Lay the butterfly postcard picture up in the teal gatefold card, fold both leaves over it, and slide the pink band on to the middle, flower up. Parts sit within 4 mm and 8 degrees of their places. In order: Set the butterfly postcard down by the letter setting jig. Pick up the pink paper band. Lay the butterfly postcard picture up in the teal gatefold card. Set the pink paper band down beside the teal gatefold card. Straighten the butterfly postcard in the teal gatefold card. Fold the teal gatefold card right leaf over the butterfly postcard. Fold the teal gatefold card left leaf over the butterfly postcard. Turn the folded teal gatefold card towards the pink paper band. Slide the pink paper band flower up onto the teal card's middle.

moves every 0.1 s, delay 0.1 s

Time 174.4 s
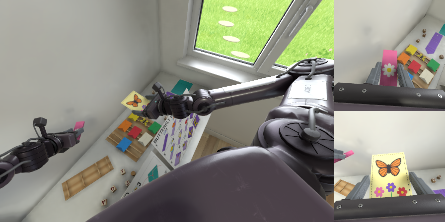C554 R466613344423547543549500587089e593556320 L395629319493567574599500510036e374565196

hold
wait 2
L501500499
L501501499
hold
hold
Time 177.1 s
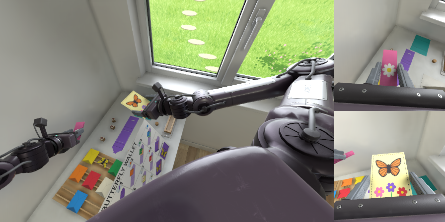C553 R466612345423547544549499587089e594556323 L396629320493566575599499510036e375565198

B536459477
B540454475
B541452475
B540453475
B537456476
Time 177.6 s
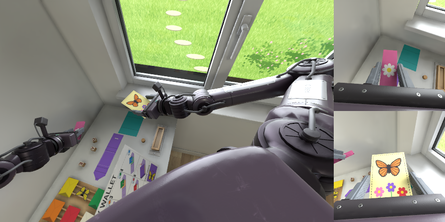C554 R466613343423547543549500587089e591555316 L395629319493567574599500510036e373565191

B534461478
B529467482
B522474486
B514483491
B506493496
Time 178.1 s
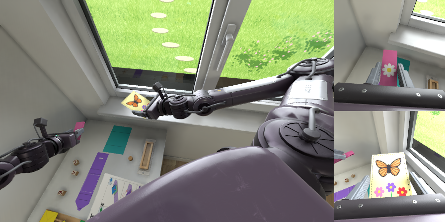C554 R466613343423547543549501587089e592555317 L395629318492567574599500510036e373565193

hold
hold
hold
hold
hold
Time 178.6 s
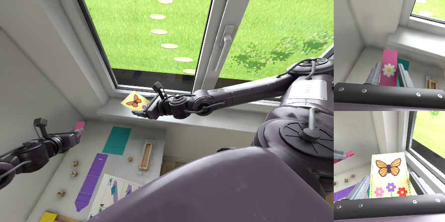C554 R466612344423547543549500587089e594556321 L395629319492567574599500510036e375565198

hold
hold
hold
hold
hold
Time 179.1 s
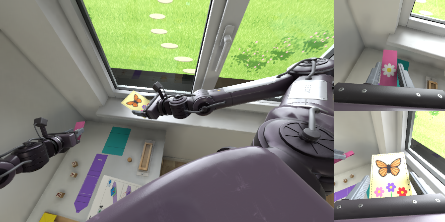C554 R466612344423547543549500587089e593555320 L395629319492567574599500510036e374565197

R500503500e498504502 L500503500e500504502
R501509500e498510501 L501509500e500510502
R501516499e499516501 L501515500e500517502
R501521499e498520502 L501521499e500521502
R500524499e498522502 L501524499e500523502
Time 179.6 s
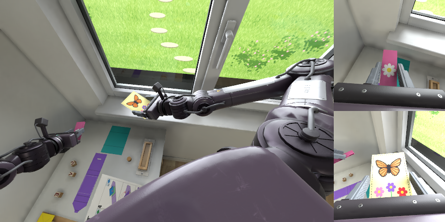C554 R466613344423547543549500587089e593555320 L395630319492567574599500510036e374564197

R500522499e498521502 L500521499e500522502
R501521499e499521501 L500520499e500522502
R501521499e499522501 L501521499e500522502
R501520499e499521501 L501520499e500522502
R501520499e499521501 L501520499e500522502
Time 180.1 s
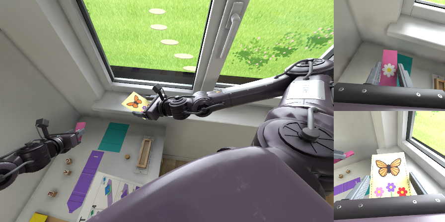C554 R466614344423547543549500587089e593555320 L395631319492567574599500510036e374565197

R501520499e499522501 L501520499e500522501
R501519499e499521501 L501519499e500521501
R501519499e499520501 L500519499e500520502
R501518499e499520501 L500518499e500520501
R500514499e500518500 L501513499e500519501
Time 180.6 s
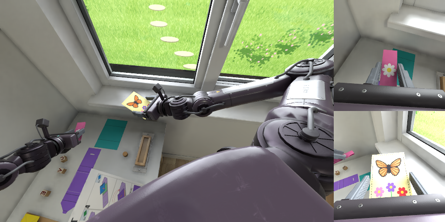C554 R466614344423547543549500587089e593556320 L395631319492567574599500510036e374566197

R500507499e500512500 L501507499e499512501
hold
hold
hold
hold
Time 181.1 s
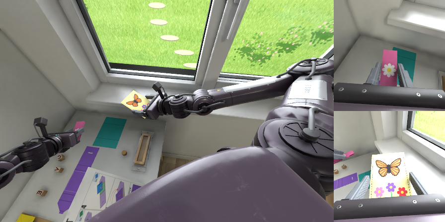C554 R466612344423547543549500587089e593556320 L395629319492567574599500510036e374565197

R502501498500499501500
R508503494502497506500
R517505490505496511500
R527505487507495513500
R532506485507494514500
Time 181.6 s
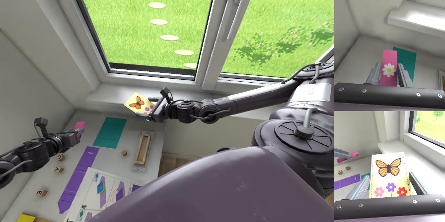C554 R471614341416537541545501590089e597556316 L395629319493567574599500510036e374565197

R528512484507494514500
R521517484507495514500
R505518488506495514500
R490517492506494512500
R480518494503495504500 L500499499
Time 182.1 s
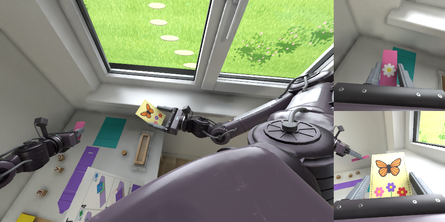C554 R479622334406509534534501594089e599561313 L395629319492567574599500510036e374565197

R475519496499496494500e481511515
R468519498497497489500e478507517
R461520499497497488500
R457521500497497488500
R456519501497497488500
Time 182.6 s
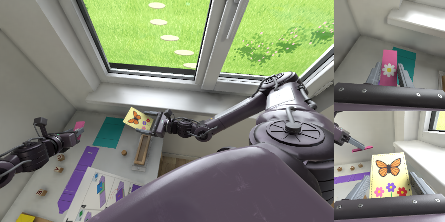C554 R462633333406521527527499596089e586569323 L395629319492567574599500510036e374565197

R457518501498497488500
R468513500498498491500
R486505499
hold
hold
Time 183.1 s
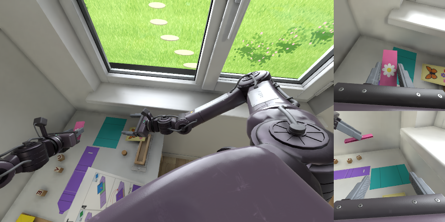C554 R446640333409536523524498597089e572573329 L396629319492567574599500510036e375565197

R494501495498499494521
R486504490497499487500
R481505487497499485500
R482507485497498485500
R492513490497498484500
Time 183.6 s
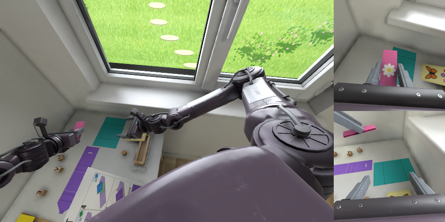C554 R440642329417552519522499598091e566571332 L395629319492567574599500510036e374565197

R506519498496498484500
R517520505496499485500
R523519508497499485500
R525519510497498484500
R524519509496498484500
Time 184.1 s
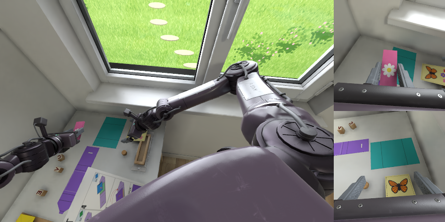C554 R445652330435575513518498598110e559567335 L395629319492567574599500510036e374565197

R519519506496498485500
R513517504497499486500
R507509501498499491500
hold
hold
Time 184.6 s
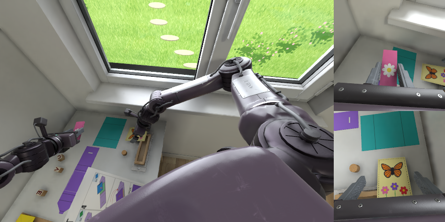C554 R453660333453588507516500599110e553565337 L395629319492567574599500510036e374565197

hold
R501500500
R501502501
R501510503e494502500
R501517505
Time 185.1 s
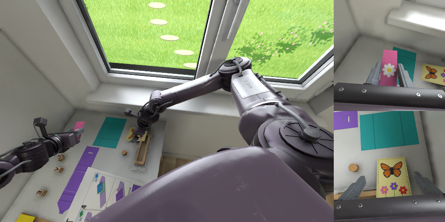C554 R453661333453588507516500599110e553565337 L395629319492567574599500510036e374565197

R501517504
R502512502
R503508500
R504507499
hold
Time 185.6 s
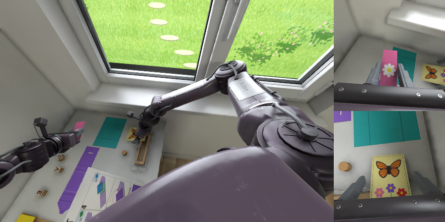C554 R453668335453588507515500599110e551568336 L396629319493567574599500510036e374565197

hold
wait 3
R500499500
hold
R500499500
hold
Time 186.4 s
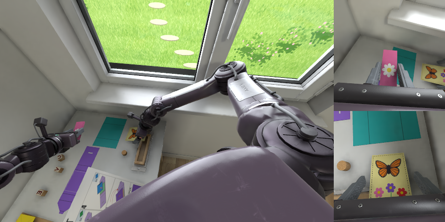C554 R453669335453588507516500599110e551569336 L395629319492567574599500510036e374565197

hold
R501499499500501500479
hold
hold
hold
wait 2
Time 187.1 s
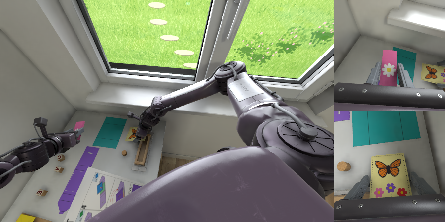C554 R453669335454588508516500599089e551569336 L395629319492567574599500510036e374565197

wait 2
R501496499
R501491498
R500487497
R498486496
R491488496501499503500
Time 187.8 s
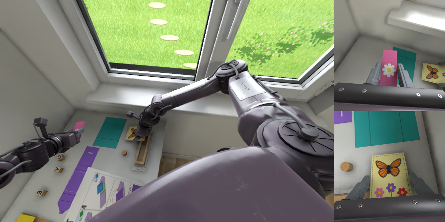C554 R453666334454588508516500599089e552567336 L395629319492567574599500510036e374565197

R482491499501499506500
R474495500501499507500
R469498502501499507500
R467499502501499507500
R467499503501500508500
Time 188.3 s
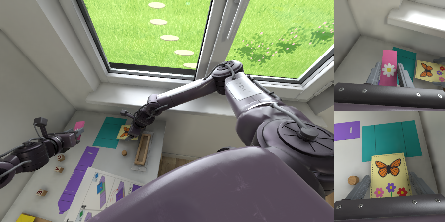C554 R444662334446584508515500599089e547569336 L395629319492567574599500510036e374565197

R467500503502500508500
R468500503502499507500
R469500504501499507500
R469500504501499507500
R473500503501500507500
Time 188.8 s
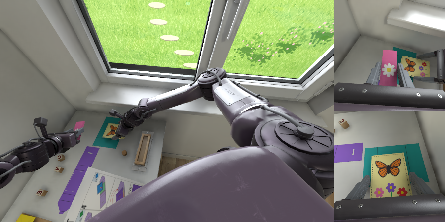C554 R423663336434575509513500599089e536574334 L396629319492567574599500510036e374565197

R479499503502500507500
R489498502501500505500
hold
hold
hold
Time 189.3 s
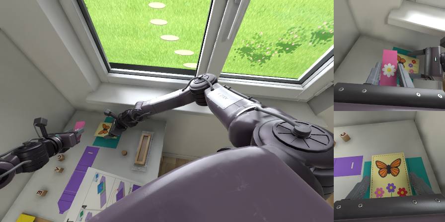C554 R414663337428569510513500599089e531578332 L396629319492567574599500510036e375565197

R500510504
R499520508
R499520507
R500515505
R501511503
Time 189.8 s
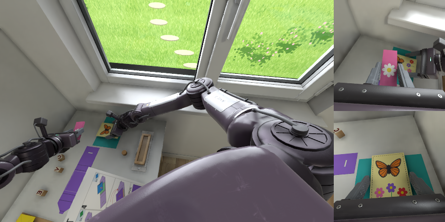C554 R413669340428569510513500599089e528581330 L396629319493567574599500510036e375565197

R502508500
R501504499
hold
hold
hold
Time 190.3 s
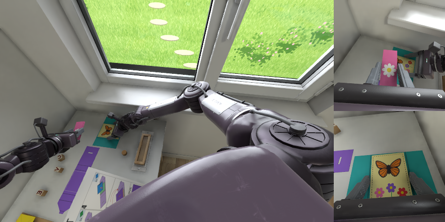C554 R413674341428569510513500599089e526583328 L396629319493567574599500510036e375565197

R502499499500500500510
hold
hold
R501498500
hold
R501499500
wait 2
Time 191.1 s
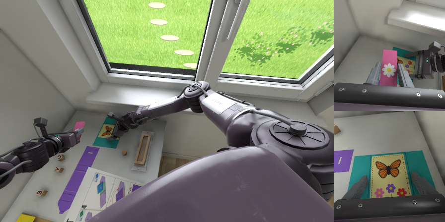C554 R413673341428569510513500599099e526583328 L396629319493567574599500510036e375565197

hold
R503496499500499501510
R506493499
R514494499
R520496497
R522499497
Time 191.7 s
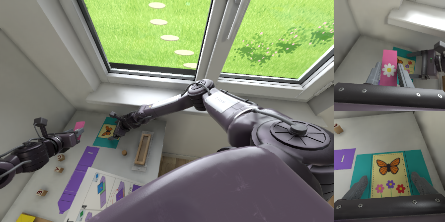C554 R417672340427568509512500599100e530582330 L396629319493567574599500510036e375565197

R518502497
R511504498
R505503499
R502502499
R501502499e495499500
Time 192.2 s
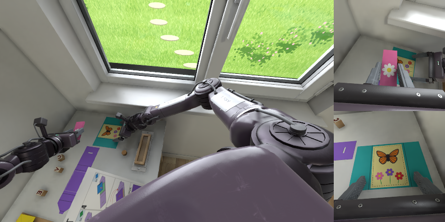C554 R423673340427568509512500599109e536582331 L396629319493567574599500510036e374565197

R501502499
R501502500
R501502500
R502503499
R503504498500504499500
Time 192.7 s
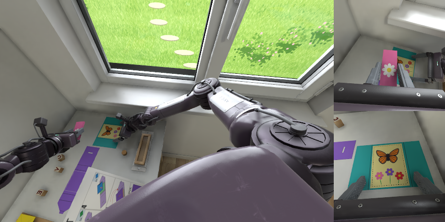C554 R422674340427568509512500599109e535582331 L395629319492567574599500510036e374565197

R505504496500508499500
R506504494500511499500
R507503493500515499500
R507503492500516499500
R507504492500517500500
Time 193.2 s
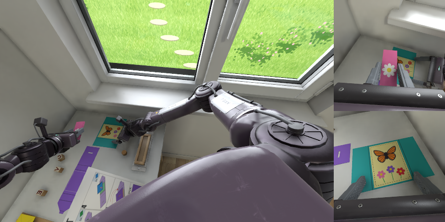C554 R424674337430568523531500595109e537584330 L395629319493567574599500510036e374565197

R506503493500517499500
R506503493500517499500
R506503492500517499500
R506503492500516499500
R506503492500517499500
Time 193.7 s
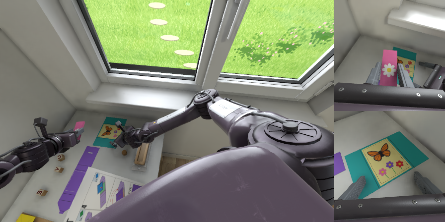C554 R426674334440567543559501581109e536590326 L395629319493567574599500510036e374565197

R505503493500517499500
R504503492500517499500
R505503493500517499500
R505503493499517499500
R504503494499517499500
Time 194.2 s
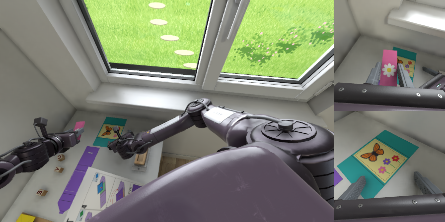C554 R427674332456568559581501559109e531596320 L396629319492567574599500510036e375565197

R504503494499514499500
R504503494499510499500
R504503495500506499500
hold
R503503498499501499500
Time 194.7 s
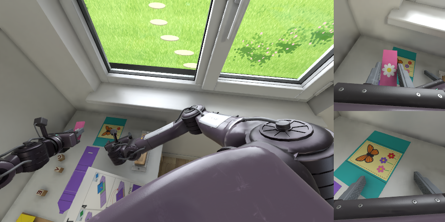C554 R427674330468567566590501543109e525600315 L396629319493567574599500510036e375565197

L501499500
hold
R503502499 L501500501500501500500
R503497499 L501508504500504500500
R505491500499500499460 L499516510499508500500
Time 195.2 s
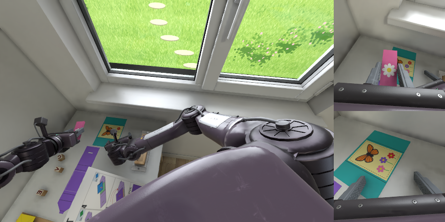C554 R428674330468568566590500543109e525600315 L395629320494567574600500509036e374565197

R513487507500499496460 L493523522499510500500
R524489515500498493460 L487527533499510501500
R535492523500497493500 L485530537499511501500
R542493527500497493500 L484531536499511500500
R545492529500497492460 L485533533499510500500
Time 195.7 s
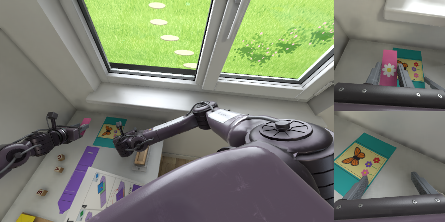C554 R440669337473571565588492546091e536598319 L389644335508569572599500490036e376572210

R541493526500497492460 L486534529500510501500
R522495517500497492460 L491534520500510501500
R502496506500497493460 L495529511499509500500
R495497500500499495460 L497517504499506500500
R498499499500500498500 L499504500
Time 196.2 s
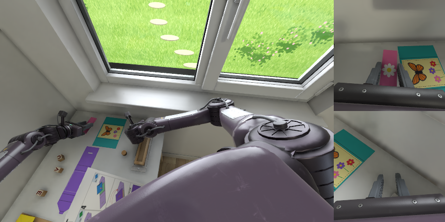C554 R451666347479575563583480551019e549597321 L383662346521570569596500472036e382579230

hold
hold
hold
hold
hold
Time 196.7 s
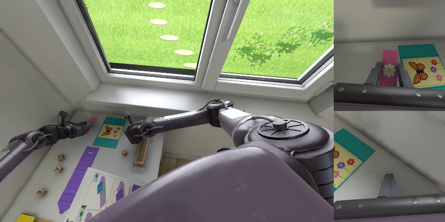C554 R451666347480575563583479551000e548597320 L383662346521570569596500471036e383579232

R500500500
hold
hold
hold
L501511499
L501522499
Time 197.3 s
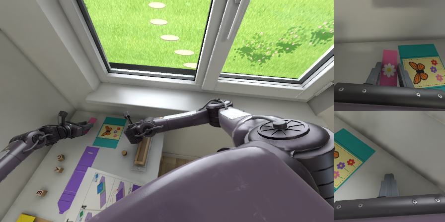C554 R451666347480575563583479551000e548597320 L383662346521570569596500471036e383579231

R501499500 L502523500
L501516500501499501500
L501511499
L501507498500500500512
L501503499
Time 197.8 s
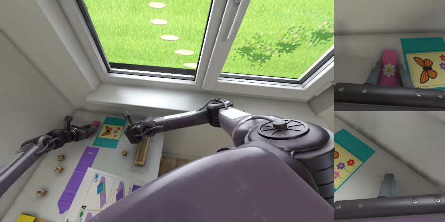C554 R451666347480575563583479551000e548597320 L383673346520569569596501472036e387584235

hold
hold
L501499499
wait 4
L502498499
hold
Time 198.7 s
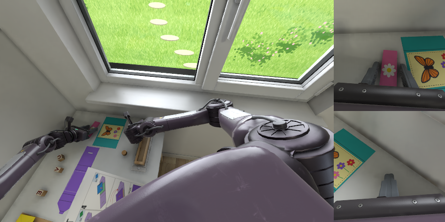C554 R451666347480575563583479551000e548597320 L383674346521570569596500471048e388585236

L501498499
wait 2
L501496499
L501494499
L501492499
L502491500500500501460
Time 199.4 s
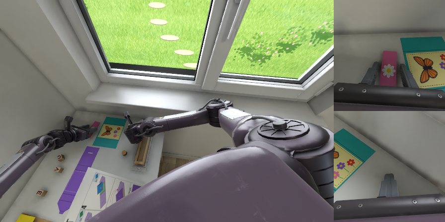C554 R451666347480575563583479551000e548597320 L383673346521569569596500471048e387584235

L507492507502500503460
L512494515503500505460
L518498523504501507500
L520500527504501507462
L519503524504501507500
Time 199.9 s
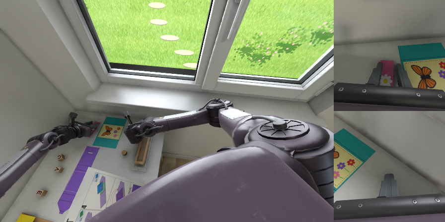C554 R451666347480575563583479551000e548597321 L388670353516568572595508471023e389584238

L514504518504501507500
L508506509
L503505502
L500504498
L501503498
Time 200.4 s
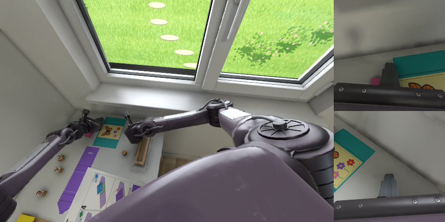C554 R451666347480575563583479551000e547597320 L393673361511566574594517470000e395587244

L501503499
L502502499
L506502501500502500500
L512502502500505500500
L518502504500507500500
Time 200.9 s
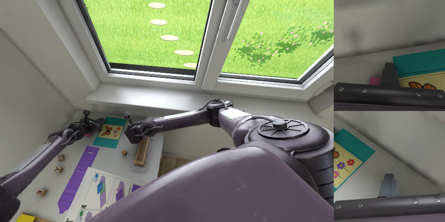C554 R451666347480575563583479551000e547597321 L393674362512565575594518470000e396588246

L521502504499508500500
L523502504499508500500
L521502504500507500500
L521502504500507499500
L521502503500507499500
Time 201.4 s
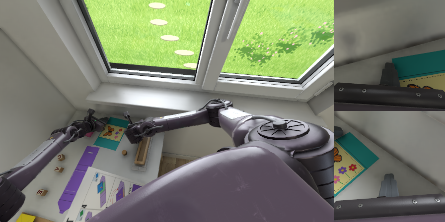C554 R451666348480575563583479551000e547597321 L401674363521566572589518458000e398587249

L521502502500507500500
L521502501500507500500
L522502501500508499500
L522502500500508499500
L521502499500507499500
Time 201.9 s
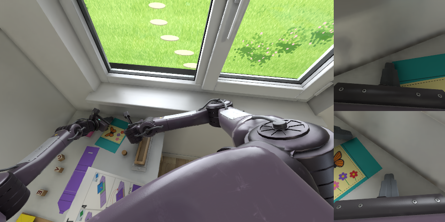C554 R451666347480575563583479551000e548597321 L409674364530566569583518447000e400586252

L521502499499507500500
L523502498499507500500
L522502497500507499500
L520502496500507499500
L520502496500507499500
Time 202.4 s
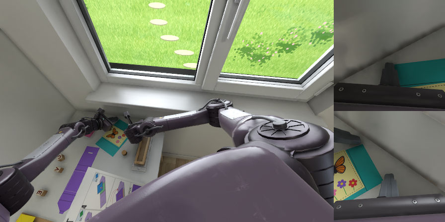C554 R451666347480575563583479551000e547597321 L417674363538566565576518437000e402585254

L515502497500505500500
hold
L507502498
hold
hold
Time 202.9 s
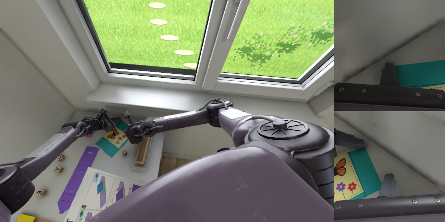C554 R451666347480575563583479551000e548597321 L421674362542566563572519433000e402585255

L505501499
L504499500
L503494500
L501488498499500499500
L500487486497498497500
L502490471496497495500
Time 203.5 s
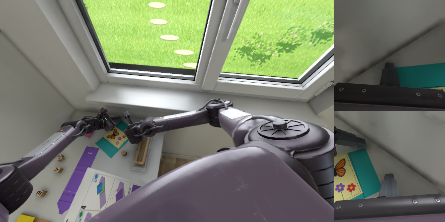C554 R451666347480575563583479551000e547597320 L421672362543566562571517432000e401584254

L504495457495496495500
L505496451495496495500
L506498448495496494500
L506500448495497494500
L506501449495497494500
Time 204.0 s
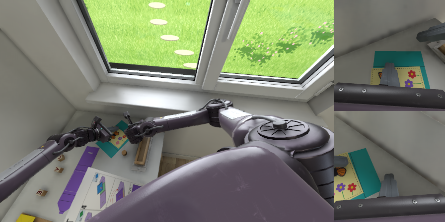C554 R451666347480575563583479551000e548597320 L424669343544567559577506436000e386582234

L507501449495497494500
L507502448494497494500
L506504449494496495500
L505506457495496495500
L505507467495497495500
